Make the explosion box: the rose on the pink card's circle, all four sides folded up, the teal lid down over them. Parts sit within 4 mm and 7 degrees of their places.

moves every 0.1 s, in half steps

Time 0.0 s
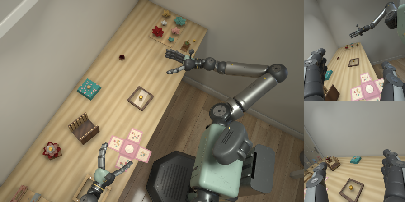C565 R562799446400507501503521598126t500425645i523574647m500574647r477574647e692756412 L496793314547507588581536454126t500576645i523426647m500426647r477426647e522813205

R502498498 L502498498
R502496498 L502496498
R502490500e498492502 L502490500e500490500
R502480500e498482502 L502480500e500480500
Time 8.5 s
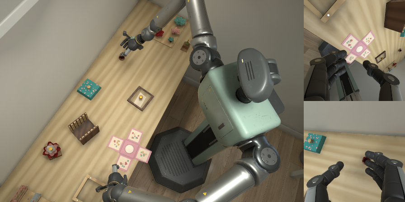C565 R498836488444583507526509596050t500465645i523533646m500533646r477533646e574709491 L498829299511586549476454586039t500530645i523473646m500473646r477473646e558724252

R508558533509516488500t500499500 L490560510493572532500e467540563
R509554531508514490500 L490554510494566528500
R508546527506512490500 L494548508493556522500
R506526515505508493500 L497526505495534513500
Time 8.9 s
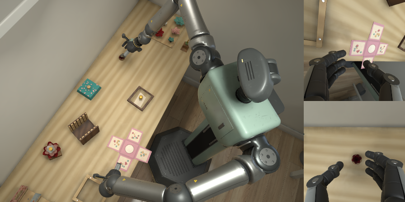C565 R499849496453586517536501593051t500465645i523534646m500534646r477534646e567717491 L495841301515591538528459587040t500530645i523472646m500472646r477472646e552730265

R503506503
hold
L505498497
hold
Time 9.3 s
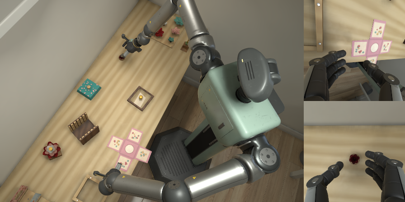C565 R500850496454587518537500593051t500465645i523534646m500534646r477534646e566718491 L495842301515592537534460585040t500530645i523472646m500472646r477472646e551731266

hold
R502498500
L506498499
hold
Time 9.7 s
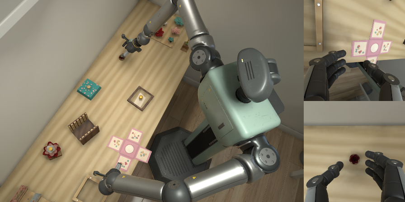C565 R499850496454587518537500593051t500465645i523534646m500534646r477534646e566718491 L495843301515592537534460585040t500530645i523472646m500472646r477472646e551730266

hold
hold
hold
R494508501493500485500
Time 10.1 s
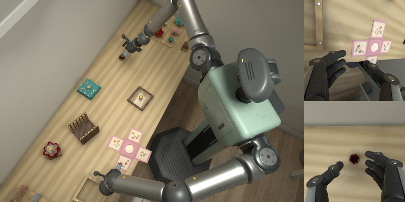C565 R499849496454587518537500593051t500465645i523534646m500534646r477534646e566718491 L495842301515592537534460585040t500530645i523472646m500472646r477472646e551730266

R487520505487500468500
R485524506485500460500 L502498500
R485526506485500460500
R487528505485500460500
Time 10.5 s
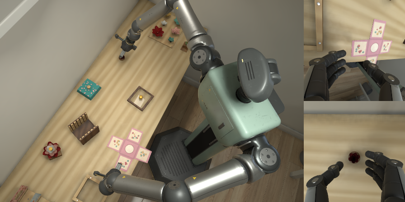C565 R497855498478597509537500593051t500465645i523534646m500534646r477534646e559724489 L495842301515592537534460585040t500530645i523472646m500472646r477472646e551730266

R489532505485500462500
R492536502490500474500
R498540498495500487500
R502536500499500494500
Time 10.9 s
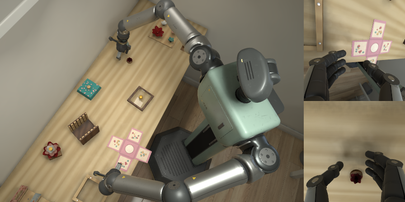C565 R495864498497600500537501593051t500465645i523534646m500534646r477534646e549737483 L495842301515592537534460585040t500530645i523472646m500472646r477472646e551730266

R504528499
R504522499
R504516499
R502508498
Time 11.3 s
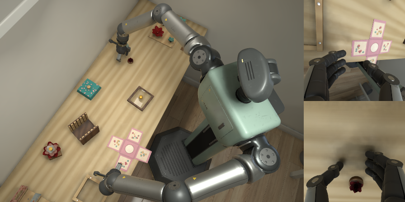C565 R495868498499600500537500593050t500465645i523534646m500533646r477533646e546741481 L495842301515592537534460585040t500530645i523472646m500472646r477472646e551730266

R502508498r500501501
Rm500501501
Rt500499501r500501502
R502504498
